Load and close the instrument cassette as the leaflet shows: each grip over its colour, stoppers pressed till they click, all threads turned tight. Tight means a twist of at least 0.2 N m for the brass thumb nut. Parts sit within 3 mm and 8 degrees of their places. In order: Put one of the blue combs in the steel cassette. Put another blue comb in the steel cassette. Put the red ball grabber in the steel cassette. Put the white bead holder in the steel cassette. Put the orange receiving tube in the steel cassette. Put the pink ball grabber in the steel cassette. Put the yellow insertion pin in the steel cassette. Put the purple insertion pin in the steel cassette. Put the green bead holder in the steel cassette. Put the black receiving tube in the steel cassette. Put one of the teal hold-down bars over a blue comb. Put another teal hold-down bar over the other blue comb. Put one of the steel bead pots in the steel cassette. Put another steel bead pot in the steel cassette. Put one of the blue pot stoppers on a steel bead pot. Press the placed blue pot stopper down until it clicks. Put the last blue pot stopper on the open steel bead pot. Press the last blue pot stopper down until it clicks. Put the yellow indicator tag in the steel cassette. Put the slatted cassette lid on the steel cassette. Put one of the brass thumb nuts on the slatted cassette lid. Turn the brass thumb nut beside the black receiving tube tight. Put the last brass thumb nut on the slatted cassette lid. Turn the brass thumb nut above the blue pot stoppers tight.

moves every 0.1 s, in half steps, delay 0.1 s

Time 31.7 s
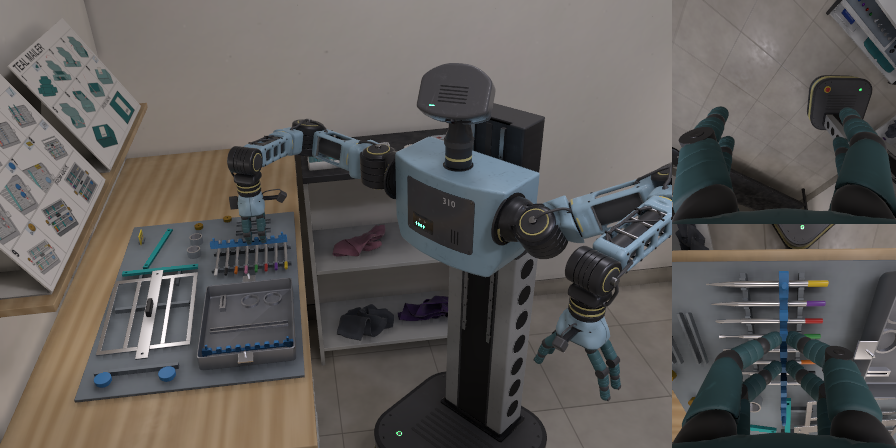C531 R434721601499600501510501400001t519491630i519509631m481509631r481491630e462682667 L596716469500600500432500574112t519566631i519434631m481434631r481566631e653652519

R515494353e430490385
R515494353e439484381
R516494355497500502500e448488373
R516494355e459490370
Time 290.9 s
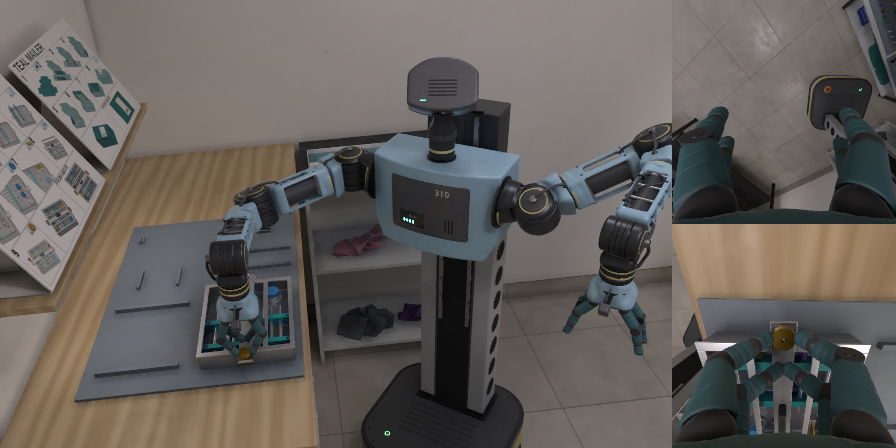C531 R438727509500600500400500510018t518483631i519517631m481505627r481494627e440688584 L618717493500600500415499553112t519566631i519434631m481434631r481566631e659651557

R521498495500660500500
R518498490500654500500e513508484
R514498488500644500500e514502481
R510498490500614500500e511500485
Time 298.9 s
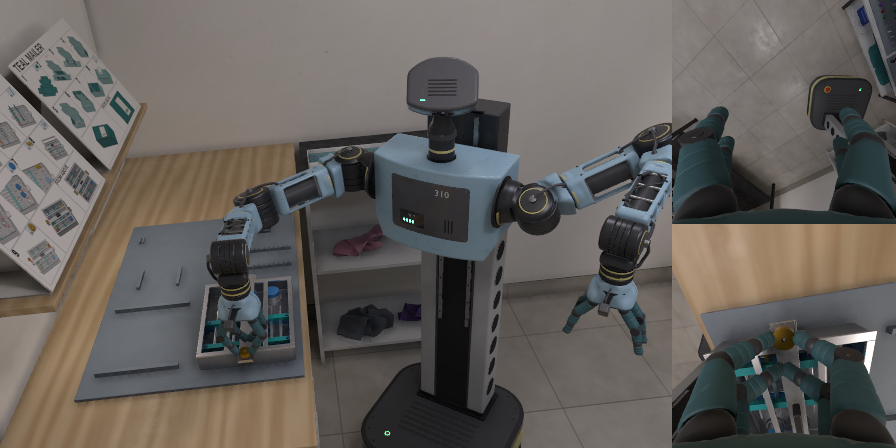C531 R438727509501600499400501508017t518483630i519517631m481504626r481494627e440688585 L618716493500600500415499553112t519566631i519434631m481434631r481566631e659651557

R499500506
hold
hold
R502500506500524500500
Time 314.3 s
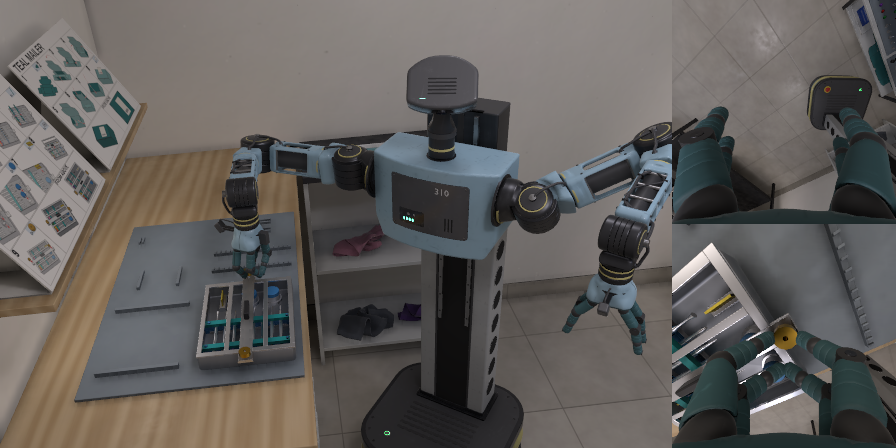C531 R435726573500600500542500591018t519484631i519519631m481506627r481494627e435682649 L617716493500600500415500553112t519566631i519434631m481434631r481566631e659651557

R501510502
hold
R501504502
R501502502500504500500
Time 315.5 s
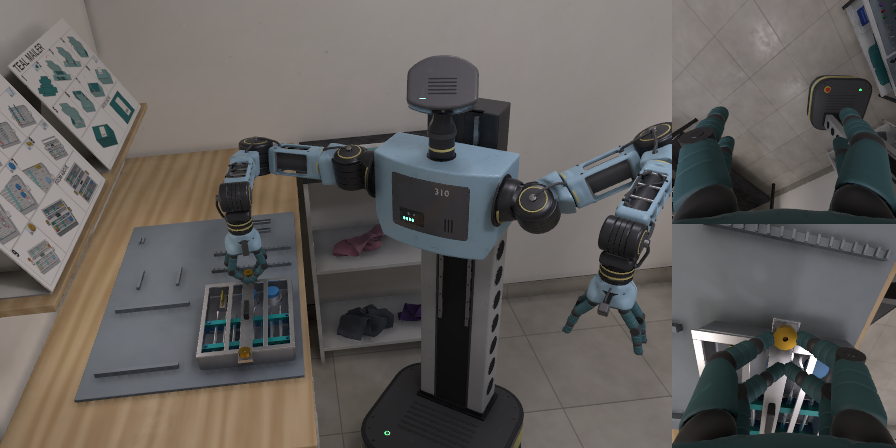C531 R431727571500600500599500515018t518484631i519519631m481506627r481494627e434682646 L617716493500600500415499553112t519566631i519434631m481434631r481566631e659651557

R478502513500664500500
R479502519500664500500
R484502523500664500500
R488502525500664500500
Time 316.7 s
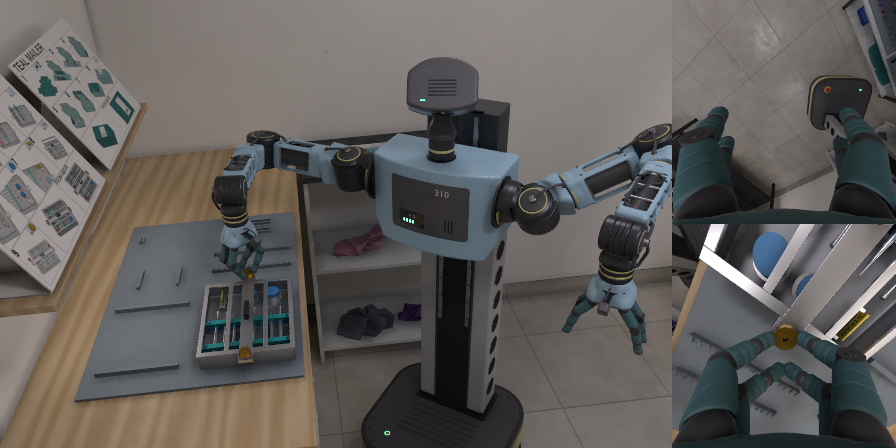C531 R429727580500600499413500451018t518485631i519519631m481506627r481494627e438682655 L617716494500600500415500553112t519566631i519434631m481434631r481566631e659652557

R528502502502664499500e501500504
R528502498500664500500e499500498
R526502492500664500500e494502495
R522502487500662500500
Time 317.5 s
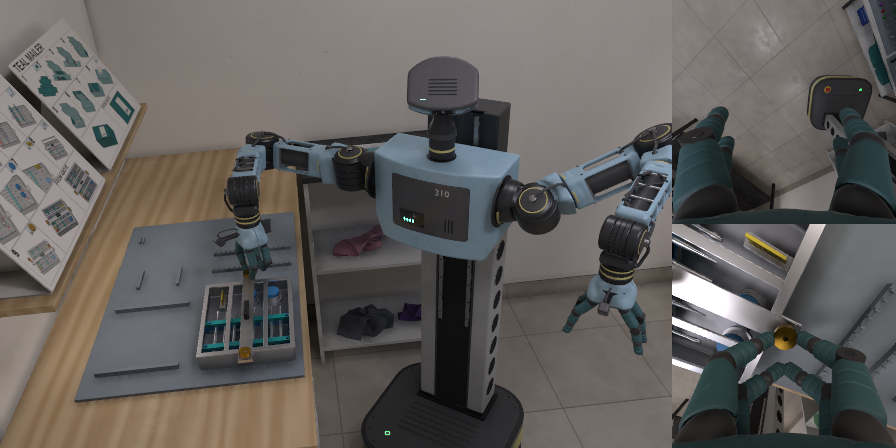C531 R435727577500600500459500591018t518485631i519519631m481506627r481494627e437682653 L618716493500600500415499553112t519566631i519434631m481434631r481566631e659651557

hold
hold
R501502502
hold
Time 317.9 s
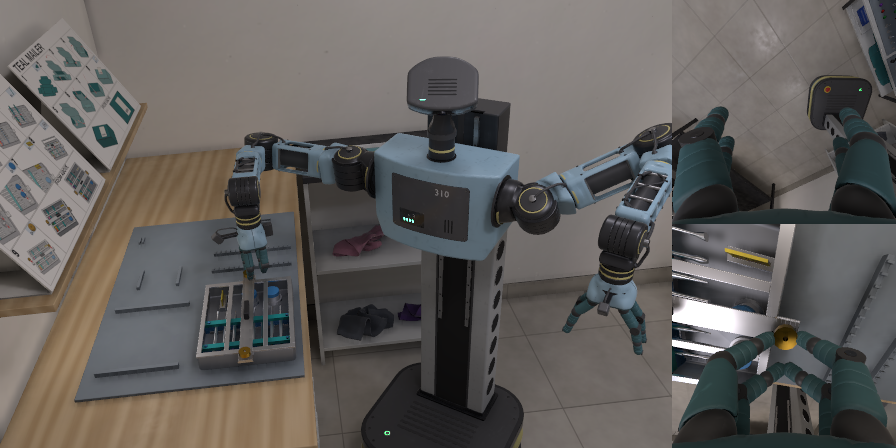C531 R436727577499600500468500595018t518485631i519519631m481506627r481494627e437682653 L617716493500600500415499553112t519566631i519434631m481434631r481566631e659651557

R499502503499494498500t500508497i500487495m500494497r500505497
R499500506499486498500t499500500i500501500m500499500r500499500
R496500508500456500500t500498500i500502500m500502500r500498500
R490498514500412500500t500496500i500504500m500504500r500496500
R485496517500374500500t500494500i500505500m500510502r500492502
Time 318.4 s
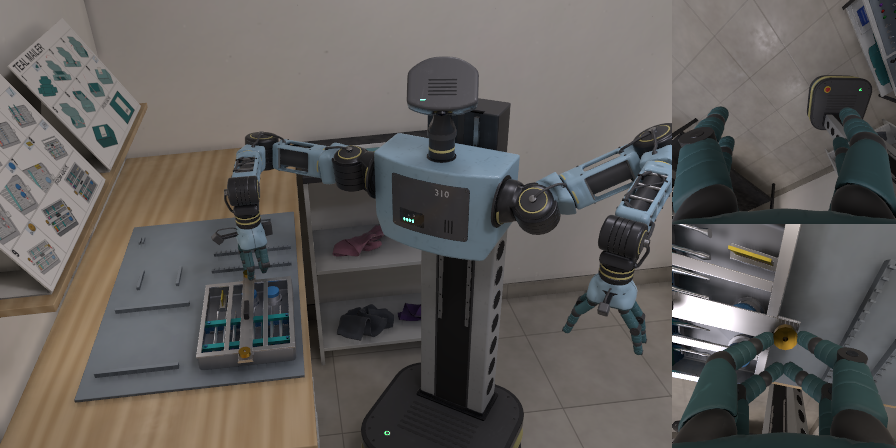C531 R435727577500600499456500590022t518482631i519521631m481507627r481492627e437682654 L617716493500600500415499553112t519566631i519434631m481434631r481566631e659651557

R481494518500350500500t500494500i500505500m500512503r500489503
R479494515500342500500t500497500i500501500m500511503r500489503
R478496510500338500500i500498500m500508502r500492502
R478498503500338500500r500495502
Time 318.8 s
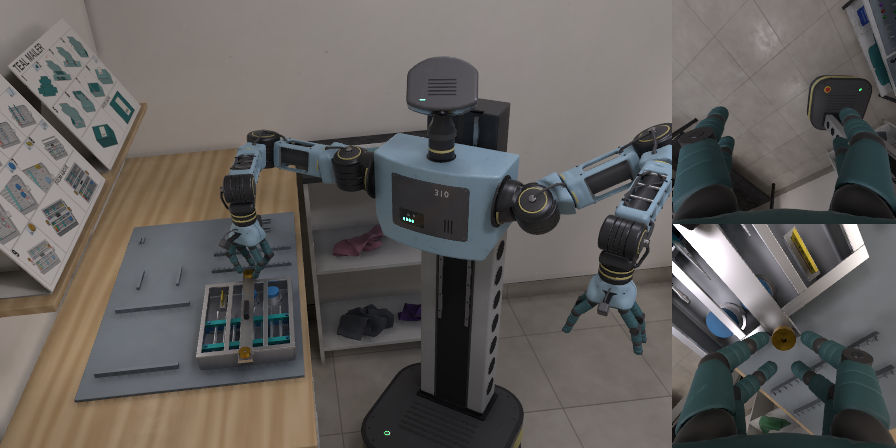C531 R432726580500600499405500532032t518476631i519525631m481519630r481482630e438681656 L617716494500600500415500553112t519566631i519434631m481434631r481566631e659651557

R477498499500338500500m500503501r500497501
R478498493500338500500m500502501r500498501
R482498488500338500500
R484500484500338500500r500499500
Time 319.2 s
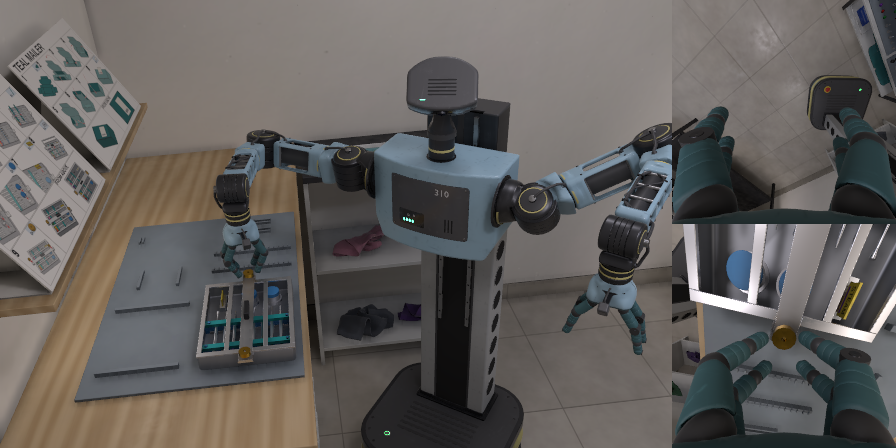C531 R428726579501600500416501446030t518477631i519523631m481522631r481478631e437681654 L617716493500600500415500553112t519566631i519434631m481434631r481566631e659651557

R489500481498338501500
R492500479498338501500
R498500477500338500500
R504500478500338500500
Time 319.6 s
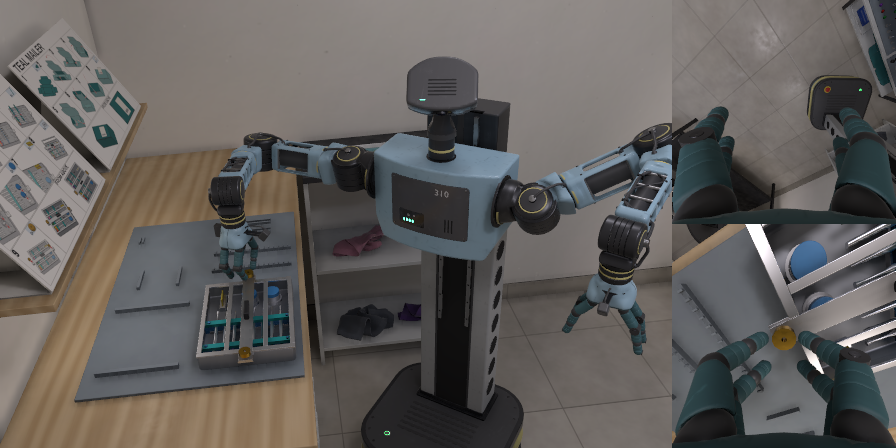C531 R427726576500600500488500401030t518477631i519523631m481523631r481477631e436682651 L617716493500600500415500553112t519566631i519434631m481434631r481566631e659651557

R510498479500338500500
R514498481500338500500e493498483 Le500500500
R519498485500338500500
R521498488498338501500
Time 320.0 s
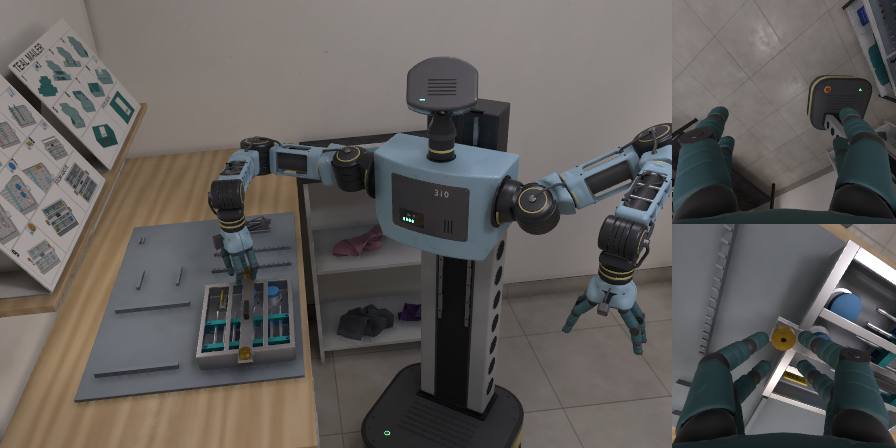C531 R427726573500600501562500421030t518477631i519523631m481523631r481477631e434683648 L617716493500600500415500553112t519566631i519434631m481434631r481566631e659651557

R523500494500338500500
R524500500500338500500
R525500505500338500500
R524500510499338498500
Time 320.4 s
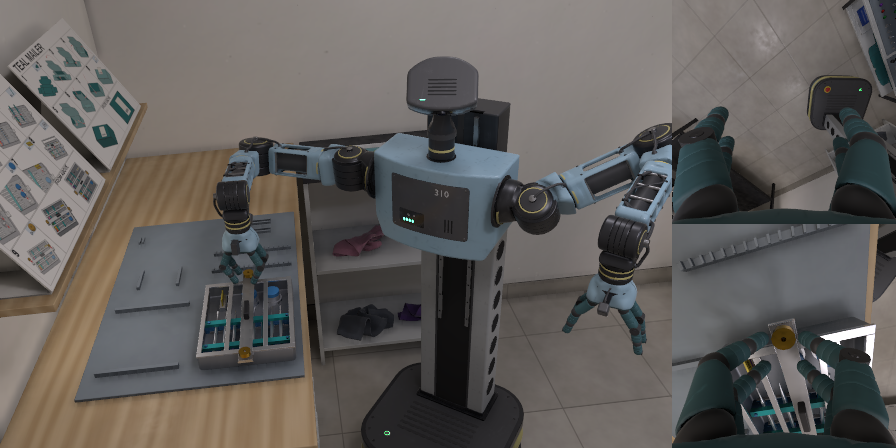C531 R431726571500600501600500509030t518477631i519523631m481523631r481477631e434683647 L617716493500600500415500553112t519566631i519434631m481434631r481566631e659651557

R522500514499338498500
R517500517500342500500
R514502520500352500500
R510502518500380500500t500505500i500495500m500495500r500505500
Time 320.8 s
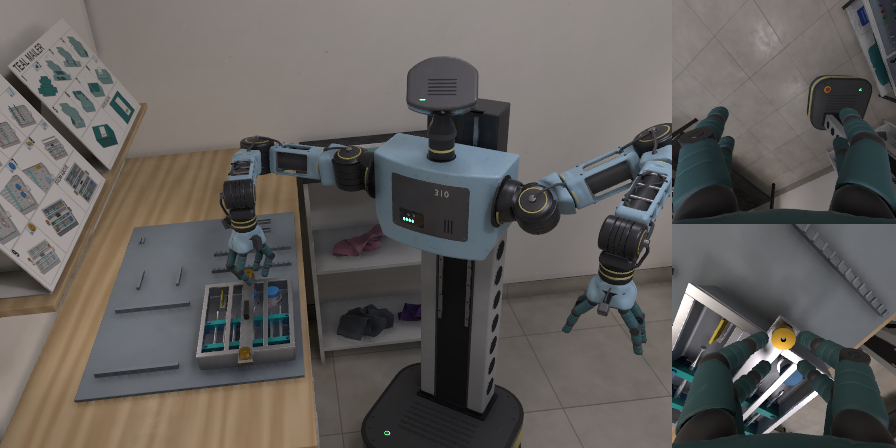C531 R434726573500600500556500583030t518477631i519523631m481523631r481477631e435682649 L617716493500600500415500553112t519566631i519434631m481434631r481566631e659651557

R506502513500420500500
R503500508500458500500i500495500m500495500
Rt500499500i500499500m500495500r500505500
Rt500505498i500491497m500492497r500507497
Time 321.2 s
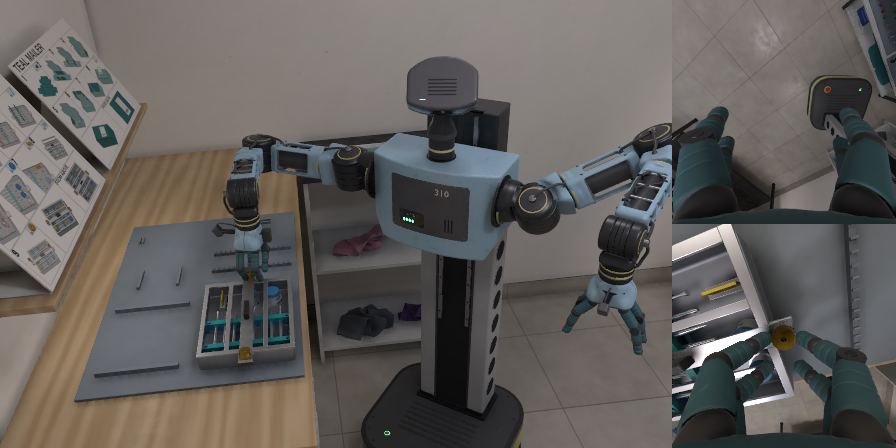C531 R435727575500600500515500599023t518480631i519520631m481518631r481482631e436682651 L617716493500600500415499553112t519566631i519434631m481434631r481566631e659651557

Rt500512496i500482493m500484494r500515494
Rt500517494i500475489m500479490r500521490
Rm500484492r500516492
R501498502500504500500t500517494i500475489m500489494r500512494
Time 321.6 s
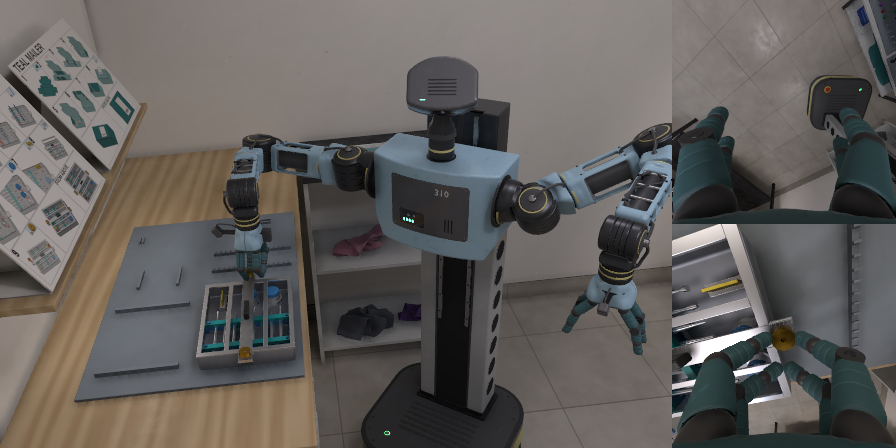C531 R435727575500600500514500599020t518482630i519518631m481505627r481494627e436682651 L617716493500600500415500553112t519566631i519434631m481434631r481566631e659651557

R501498497500528500500t500512496i500482493m500496498r500505498
R500498493500560500500t500507498i500488496m500501501r500499501
R496500488500598500500
R491500484500628500500
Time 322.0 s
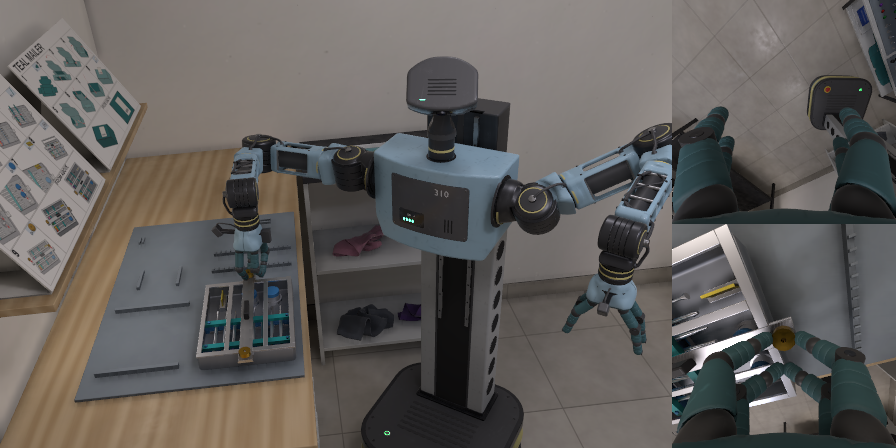C531 R435727574500600500532500595020t518481631i519518631m481507627r481493627e435682649 L617716493500600500415500553112t519566631i519434631m481434631r481566631e659651557

R487500485500646500500t500509497i500487495m500498499r500502499
R482500488500654500500t500510497i500484494m500496498r500504498
R480500492500658500500t501512496i500482493m500494497r500506497
R478500496501658502500t501513496i500479492m500492496r500508497
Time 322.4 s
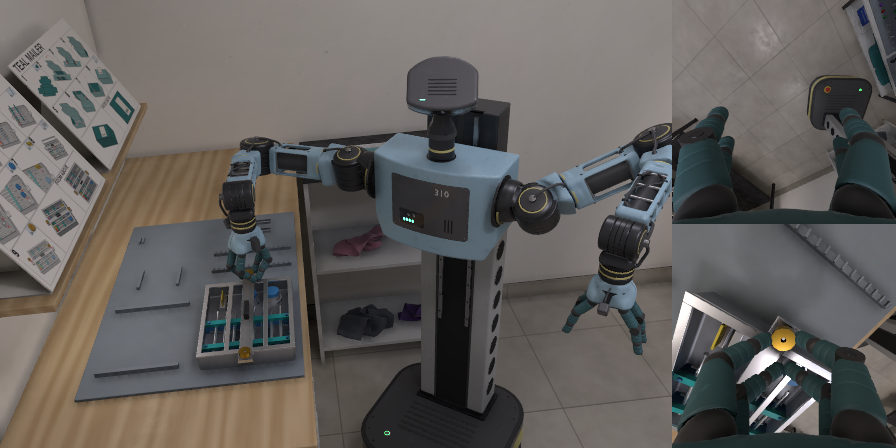C531 R433727572501600500589499545020t518482631i519518631m481506627r481493627e434683647 L617716493500600500415499553112t519566631i519434631m481434631r481566631e659651557

R477498502501660502500t501515495i500477490m500490495r500510495
R477498506501658502500t500516494i500475489m500488494r500512494
R479500512500660500500
R483500517500658500500
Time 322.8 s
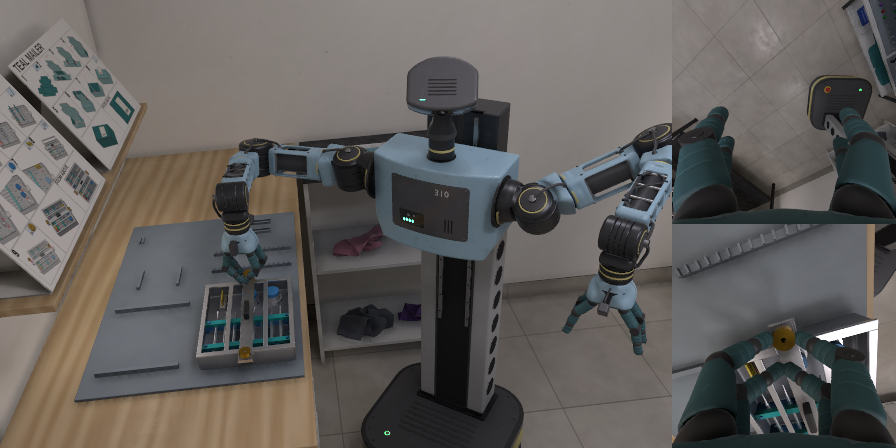C531 R429727571500600501596500471019t519482631i519518631m481506627r481494627e434683647 L617716493500600500415499553112t519566631i519434631m481434631r481566631e659651557

R485498520500658500500r500511494
R489498522500658500500
R495500525501658502500
R501498526501660502500
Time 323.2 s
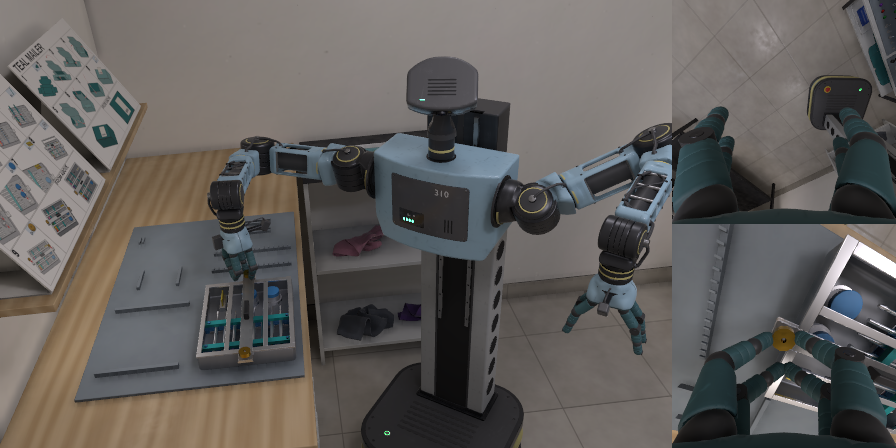C531 R427727574501600500529500404019t518483630i519518631m481505627r481494627e435683650 L617716493500600500415499553112t519566631i519434631m481434631r481566631e659651557

R505498525500658500500
R510498525500658500500
R515500521500658500500
R518500519500658500500e508498519
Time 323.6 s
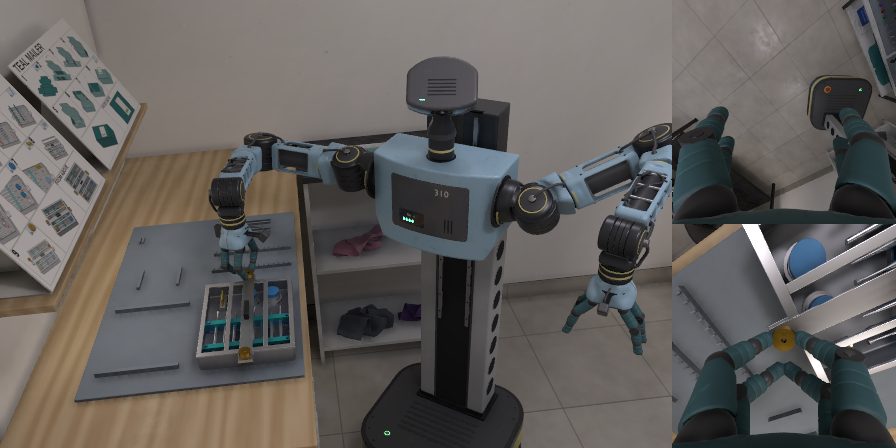C531 R427727578500600500446500416019t518483630i519518631m481505627r481494627e437681654 L617716493500600500415500553112t519566631i519434631m481434631r481566631e659651557

R522498514500660500500e507504514 Le502504499
R524498510500660500500
R525498505500658500500
R524500500500658500500
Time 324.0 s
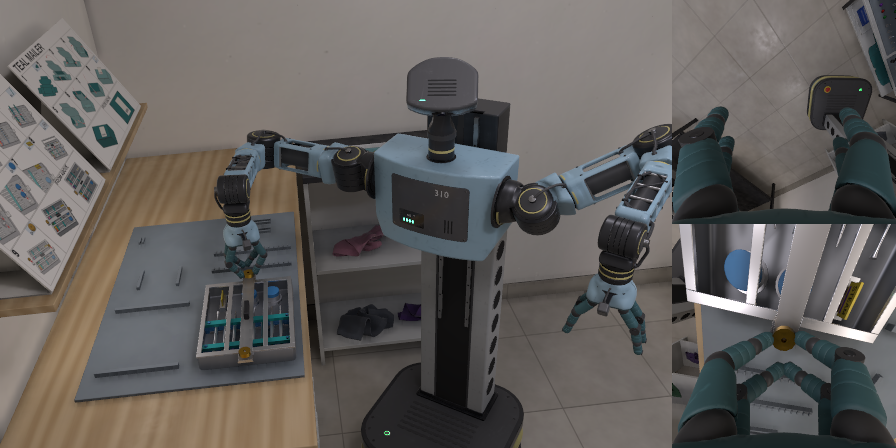C531 R430727580500600500403500477019t518483630i519518631m481505627r481494627e438682655 L617716493500600500415500553112t519566631i519434631m481434631r481566631e659652557

R523500494499658498500
R522500490499658498500
R518498487499650498500
R514498485500634500500
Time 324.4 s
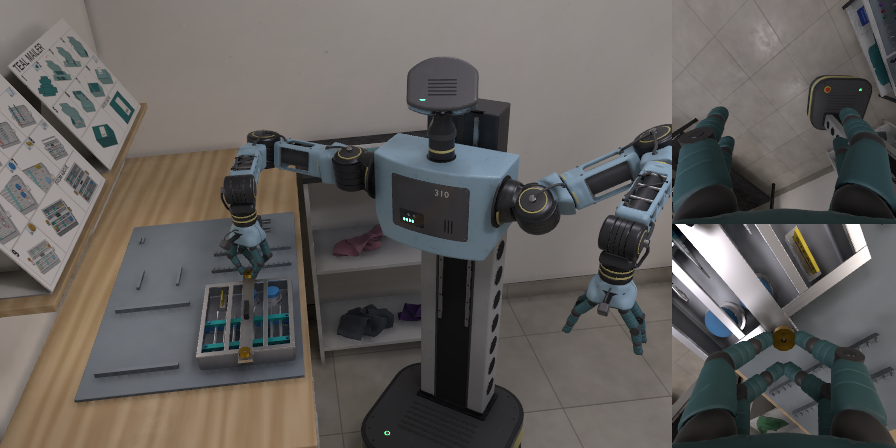C531 R434727579500600499426500568019t518483630i519518631m481505627r481494627e438682655 L617716493500600500415499553112t519566631i519434631m481434631r481566631e659652557

R509498489500594500500
hold
hold
R503498501500506500500
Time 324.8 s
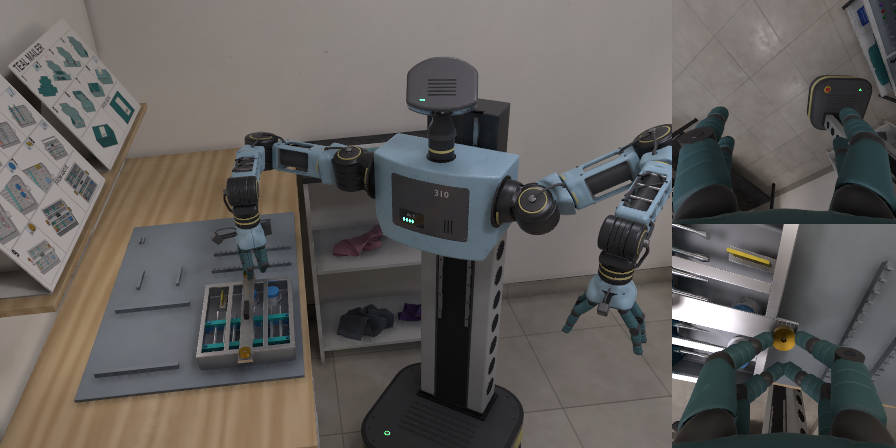C531 R435727577500600500468500595019t518483630i519518631m481505627r481494627e437682653 L617716493500600500415500553112t519566631i519434631m481434631r481566631e659652557

hold
hold
hold
R501498504500490500500t500508497i500487495m500494497r500506497
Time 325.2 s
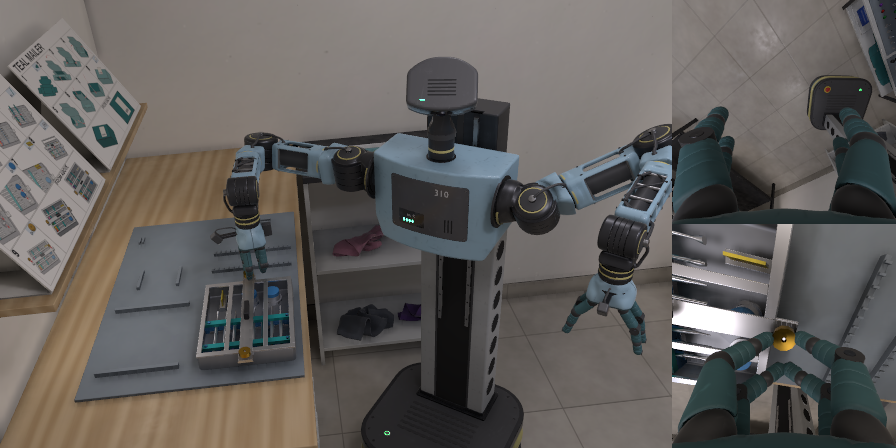C531 R435727577500600500469500595019t518483630i519518631m481505627r481494627e437682653 L617716493500600500415500553112t519566631i519434631m481434631r481566631e659652557

R499498506500474500500t499500500i500499500m500501500r500501500
R495498511500434500500t500498500i500502500m500502500r500498500
R491498516500392500500t500496500i500504500m500504500r500496500
R488498518500360500500t501495500i500505500m500509502r500490502
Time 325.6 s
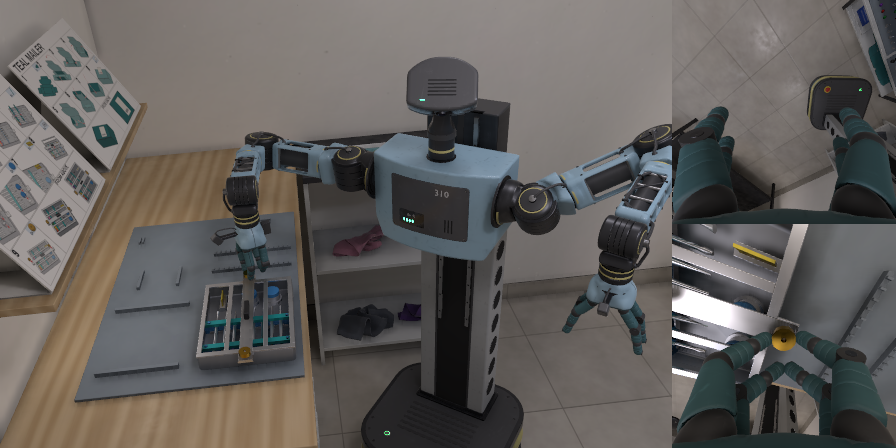C531 R434727578500600500444500583025t518480631i519521631m481508627r481492627e437682654 L617716493500600500415499553112t519566631i519434631m481434631r481566631e659652557

R483498517500344500500t501495500m500512503r500488503
R479498512499340498500t500499500i500501500m500511503r500489503
R477498506499338498500m500508502r500492502
R477498502500338500500m500505501r500495501
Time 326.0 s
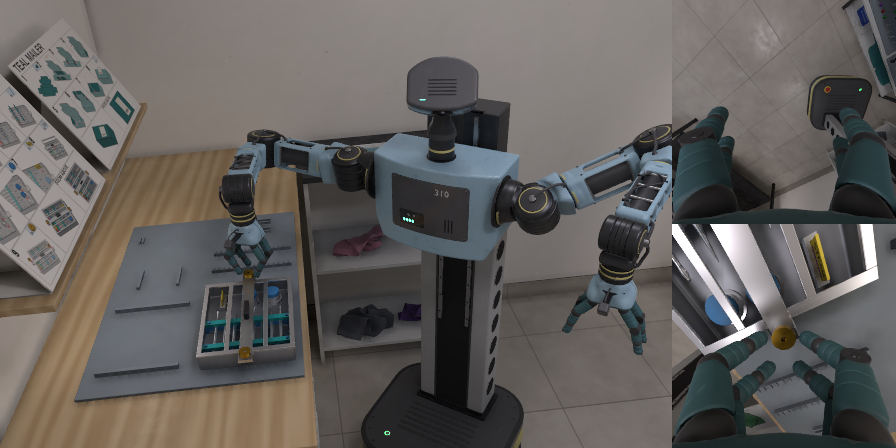C531 R431727580501600500401501511031t518476631i519524631m481520630r481480630e438681656 L617716494500600500415499553112t519566631i519434631m481434631r481566631e659652557

R478498496498338501500
R479498490498338501500
R483498485500338500500
R486500483500336500500m500501500
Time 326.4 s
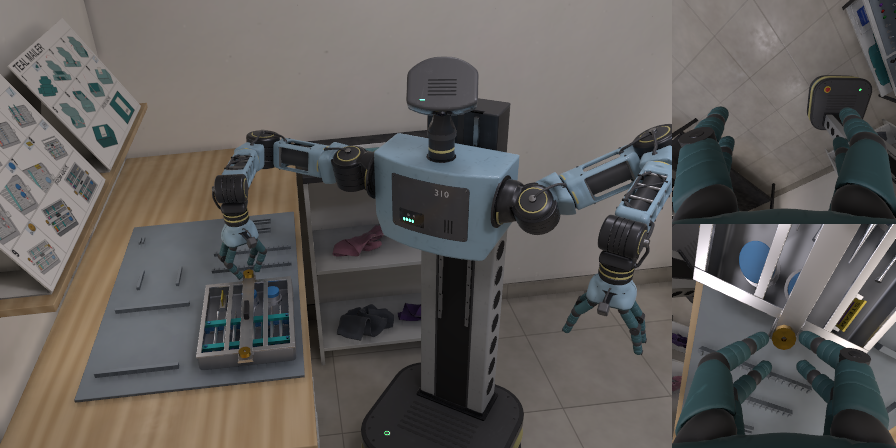C531 R428726579501600500429500430030t518477631i519523631m481522631r481478631e437682654 L617716493500600500415499553112t519566631i519434631m481434631r481566631e659652557

R491500480500336500500
R496500476498338501500
R501500477498338501500
R507500478500338500500e490502478
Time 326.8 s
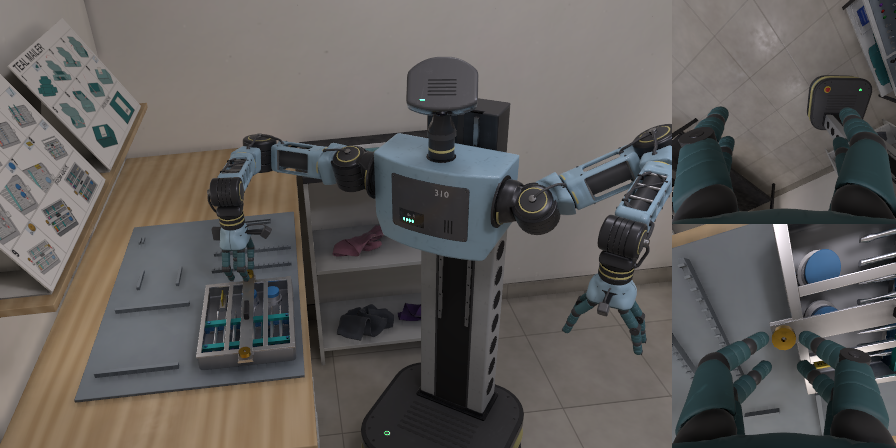C531 R426726576501600500499500400030t518477631i519523631m481523631r481478631e436682651 L617716493500600500415500553112t519566631i519434631m481434631r481566631e659652557

R511498480500338500500e491498480 Le498494501
R515498483500338500500
R520498486498338501500
R523498491500338500500
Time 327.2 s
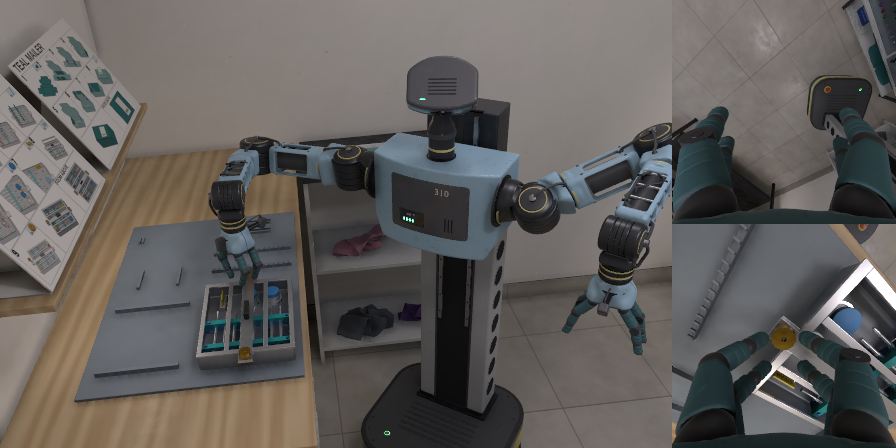C531 R428726572500600500584500445030t518477631i519523631m481523631r481478631e434683647 L617716493500600500415500553112t519566631i519434631m481434631r481566631e659651557

R527500496500338500500
R526500502500338500500
R525500507500338500500
R522500511500338500500
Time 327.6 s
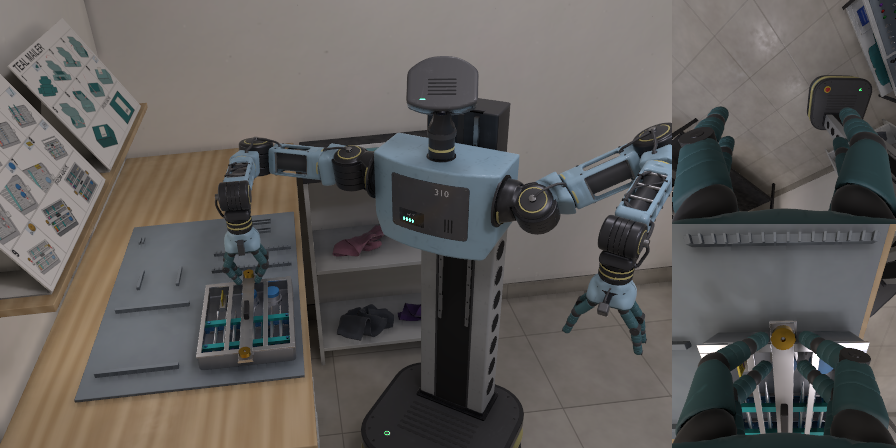C531 R432727571500600501598500520030t518477631i519523631m481523631r481478631e434683647 L617716493500600500415500553112t519566631i519434631m481434631r481566631e659651557

R519500516500340500500
R515502519499348498500
R511502519499362498500t500504500i500494499m500495500r500504500
R509502516499400498500
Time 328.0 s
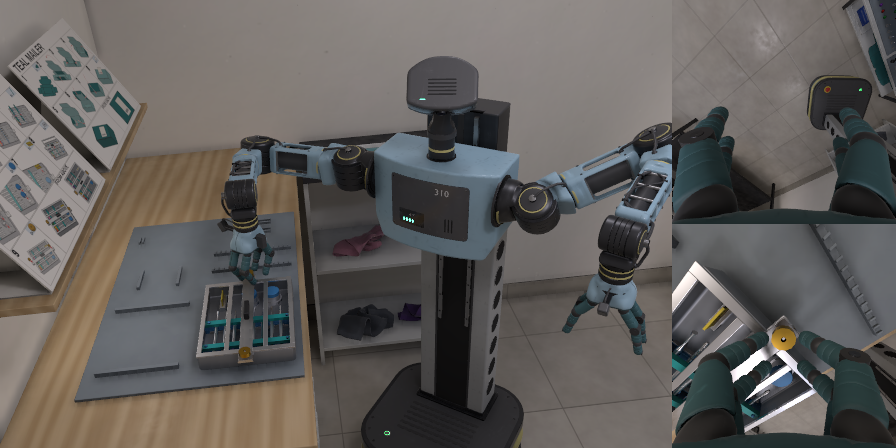C531 R435727574500600500540500591028t518478631i519522631m481522631r481478631e435682650 L617716493500600500415499553112t519566631i519434631m481434631r481566631e659651557

R505500511500438500500t500504500i500495500
Rt500499500i500501500m500495500r500504500
Rt500501500i500499500m500499500r500501500
Rt500507498i500490496m500491497r500509497
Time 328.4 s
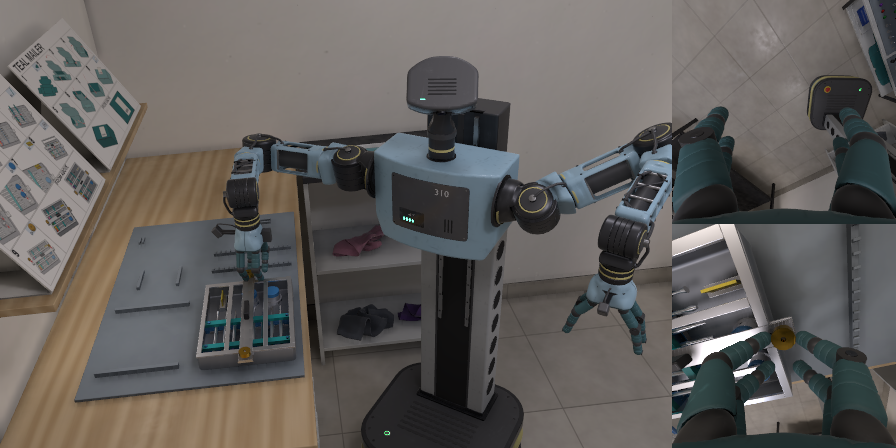C531 R435727575500600500514500599024t518479631i519520631m481517631r481483631e436682651 L617716493500600500415499553112t519566631i519434631m481434631r481566631e659651557

Rt500514495i500480492m500483492r500517493
Rt500516493i500475489m500478489r500521490
Rt500515494i500477490m500485493r500515493
R500498500498516501500t500515494i500476490m500489495r500511495
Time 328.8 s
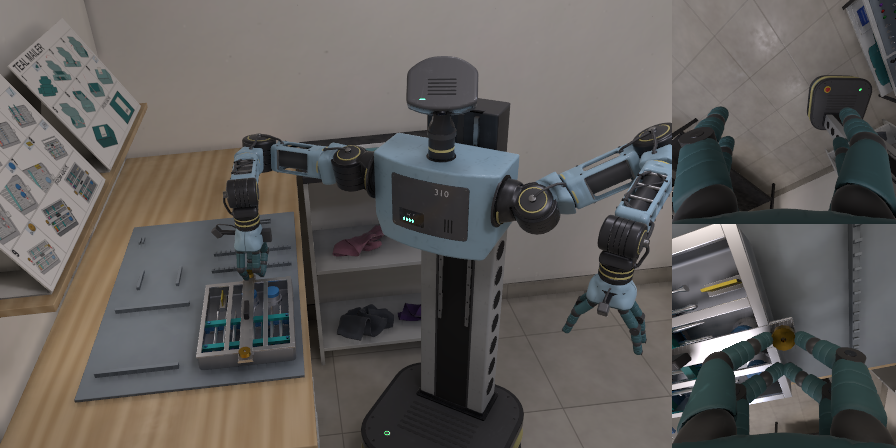C531 R435727575500600500514500599019t518482630i519517630m481505626r481494626e436682651 L617716493500600500415500553112t519566631i519434631m481434631r481566631e659651557

R499498496498544501500
R496498491500580500500
R493498486500614500500
R487498485500638500500
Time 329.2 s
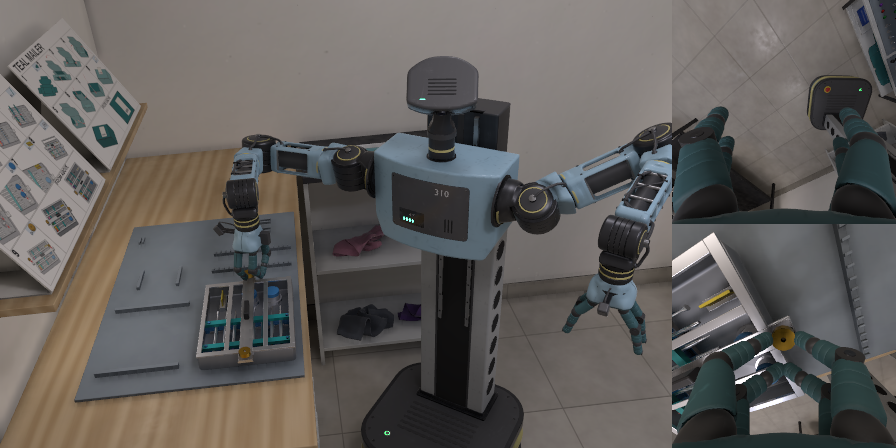C531 R435727574500600500547500588019t518482630i519517631m481505626r481494627e435683649 L617716493500600500415499553112t519566631i519434631m481434631r481566631e659651557

R484498487500652500500
R480500489500658500500
R479500495501658502500
R478498500501658502500
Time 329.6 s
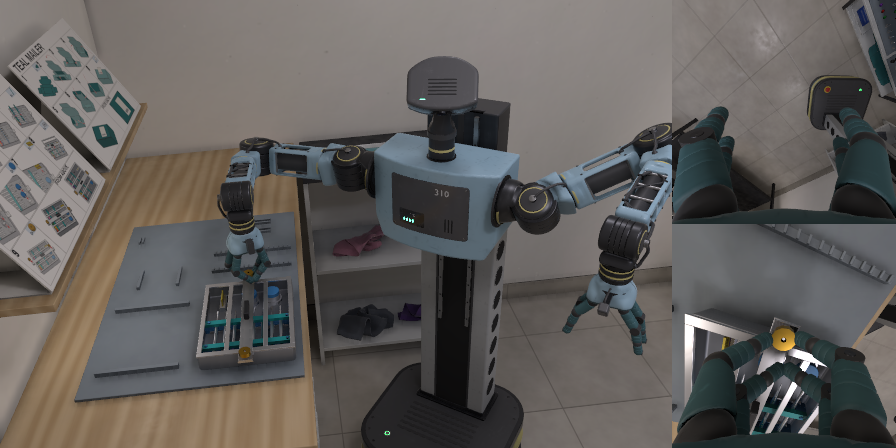C531 R432727571500600500597500524019t518482630i519517631m481505626r481494627e434683647 L617716493500600500415499553112t519566631i519434631m481434631r481566631e659651557

R477498506501658502500
R478498510500658500500
R481498515500660500500
R484498519500660500500
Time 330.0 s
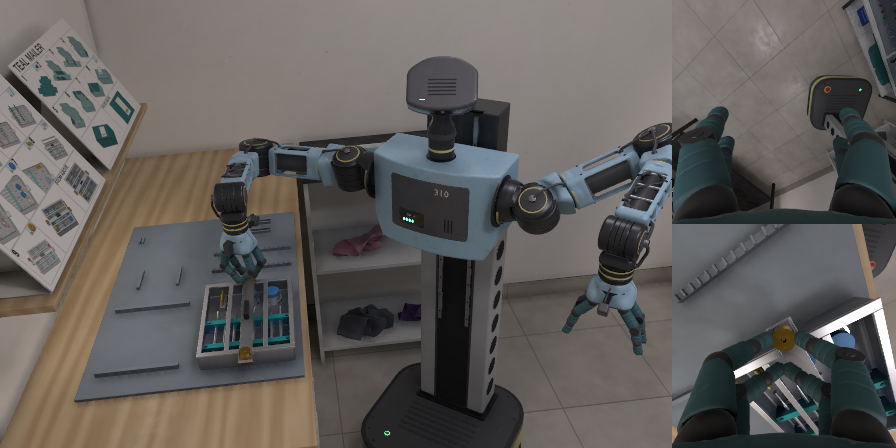C531 R428727572500600500581500441019t518482630i519517631m481505626r481494627e434683647 L617716493500600500415499553112t519566631i519434631m481434631r481566631e659651557

R489498522500658500500
R493498525500658500500
R498498526500658500500
R504498527500658500500
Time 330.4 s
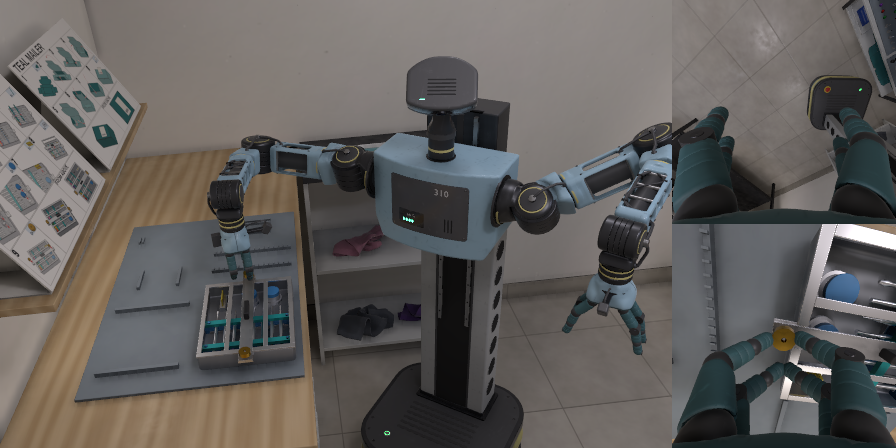C531 R426727575501600500507500400019t518482630i519517631m481505626r481494627e436682651 L617716493500600500415500553112t519566631i519434631m481434631r481566631e659651557

R508498526502658499500
R513498522502658499500
R518498519502658499500
R521498517500658500500
